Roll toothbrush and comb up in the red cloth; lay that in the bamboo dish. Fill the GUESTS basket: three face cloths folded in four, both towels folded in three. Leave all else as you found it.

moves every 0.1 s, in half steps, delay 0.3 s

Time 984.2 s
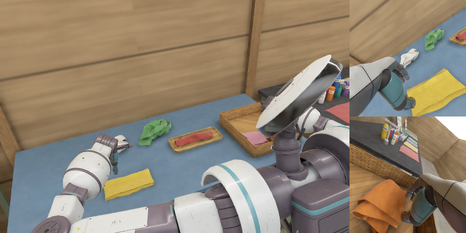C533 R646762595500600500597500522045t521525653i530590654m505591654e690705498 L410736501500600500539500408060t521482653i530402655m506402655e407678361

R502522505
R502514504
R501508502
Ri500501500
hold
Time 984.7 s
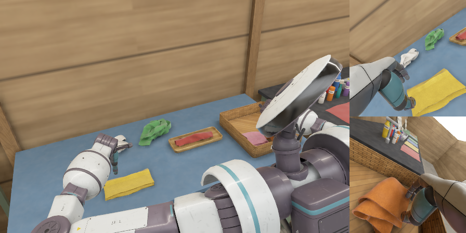C533 R646768596502600500597499522045t521525653i530590654m505591654e687707498 L410736501500600500539500408060t521482653i530402655m506402655e407678361

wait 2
R500504500
R500506500i499502501
R500506500
R500506500
hold
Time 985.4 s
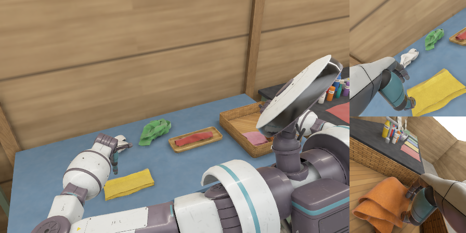C533 R646769597502600500597498522045t521525653i530590654m505591654e687707498 L410736501500600500539500408060t521482653i530402655m506402655e407678361

R502508499i500502500
hold
hold
Ri500503500
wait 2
Rt500503500i500498500m500497500
Rt500505500i500497500m500496500
R500508500m500496500
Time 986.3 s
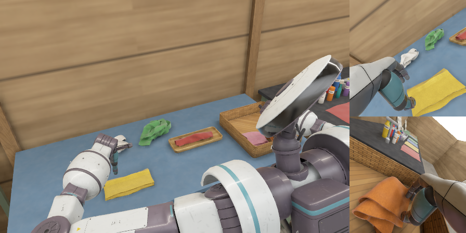C533 R646769597502600501597498522045t521525653i529590654m505591654e687708498 L410736501500600500539500408060t521482653i530402655m506402655e407678361

Rt500504500i500497500m500496500
Rt500504500i500497500m500496500
Rm500496500
Rt500504500i500496500m500496500
Rt500504500m500496500
R499510498t500504500m500496500
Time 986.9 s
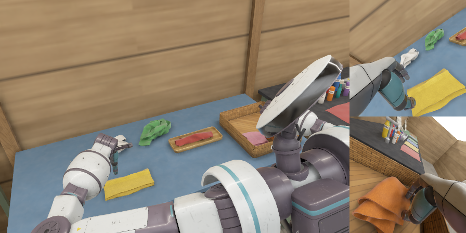C533 R646769597502600501597498522036t522530653i530588654m506585654e687708498 L410736501500600500539500408060t521482653i530402655m506402655e407678361

Rt500504500i500496500m500496500
R498508501t500504500i500501500m500496500
R498508501t500505500m500495500
Rt500505500i500501500m500495500
Rt500505499m500495500
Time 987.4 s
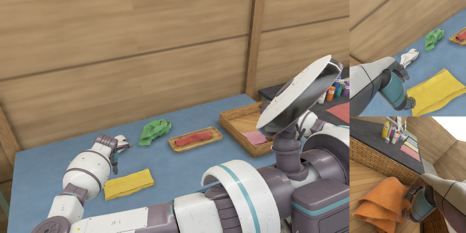C533 R646769596502600501597498522028t522535653i530587654m506579654e687708498 L410736501500600500539500408060t521482653i530402655m506402655e407678361

Rt500506499i500501500m500495500
Rm500495500
Rt500504500m500495500
Rt500504500i500501500m500495500
Rm500495500
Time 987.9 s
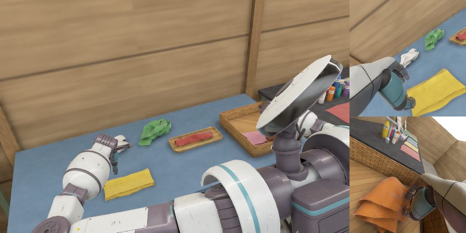C533 R646769596502600501597498522020t522540653i530588654m506572654e687708498 L410736501500600500539500408060t521482653i530402655m506402655e407678361

Rt500505500m500495500
Rt500506500i500502501m500494500
Rt500507498i500498500m501497498
Rt502520493i500488498m501492496
Rt504532486i500480495m501488493
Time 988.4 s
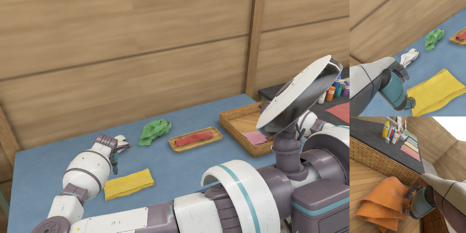C533 R646769596502600501597498522015t521542654i530589654m505566655e687708498 L410736501500600500539500408060t521482653i530402655m506402655e407678361

Rt504534485i500478494m501487493
Rt503528487
R497508499t503522490m501494497
hold
Rm501494497
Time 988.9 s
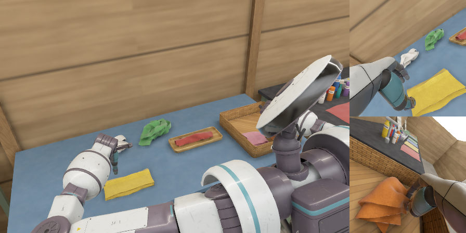C533 R646769597502600501597498522000t522556650i530582653m506557652e687708498 L410736501500600500539500408060t521482653i530402655m506402655e407678361

Rt503522489i499483495m501493497
hold
hold
R500500500i500482495
R498496501
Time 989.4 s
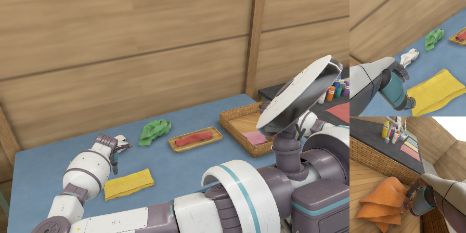C533 R646769596502600501598498522000t523557650i530582653m507557652e687708498 L410736501500600500539500408060t521482653i530402655m506402655e407678361

R497492503497500503500t503523489
R495486504
R493480505499500503500
R492480506t502523489
R491480508
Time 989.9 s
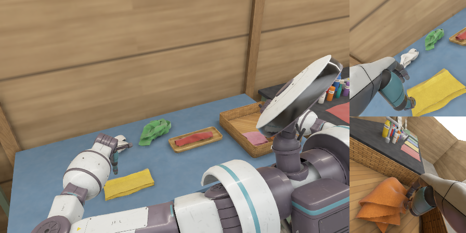C533 R646768597501600500597499522000t523557650i531582653m507556652e687707498 L410736501500600500539500408060t521482653i530402655m506402655e407678361

R487482510
R486484513
R486488513498502501500
R484492514
R485496515500502500500
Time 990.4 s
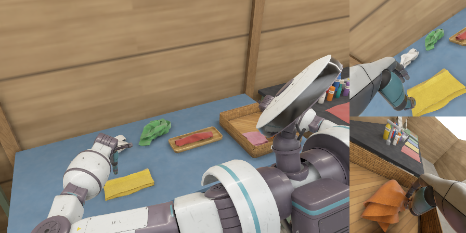C533 R643763599500600500597500522000t523557650i531582654m507556652e685706500 L410736501500600500539500408060t521482653i530402655m506402655e407678361

R485502515502502499500
R489502514502502499500
R491502510500502500500
R492502508
hold
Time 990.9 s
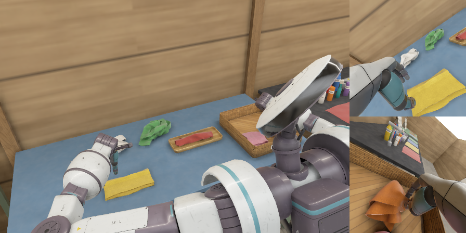C533 R639761603500600499598500520000t523557650i531582654m507556652e679707504 L410736501500600500539500408060t521482653i530402655m506402655e407678361

hold
hold
R502506499
R503510497503500501500
R502514495503498501500
R503514492
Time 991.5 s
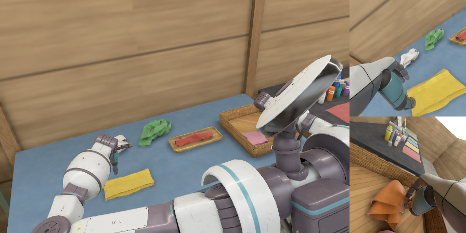C533 R638762604500600499598500520000t523557650i531582654m507556652e677707505 L410736501500600500539500408060t521482653i530402655m506402655e407678361

R503516492
R503516492e507500497
R502514495
R501508497
R501506497
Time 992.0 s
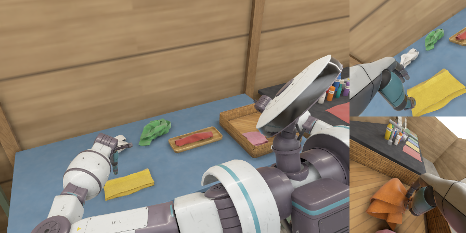C533 R639765602500600500598500520000t523557650i531582654m507556652e679709503 L410736501500600500539500408060t521482653i530402655m506402655e407678361

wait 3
Rt502519491i499484496m500497498
Rt500500498i499493498m499508500
Rt498477503i499502501m499523504
Rt499475503i499506501m499534505
Rt499471502i499507501m500526502
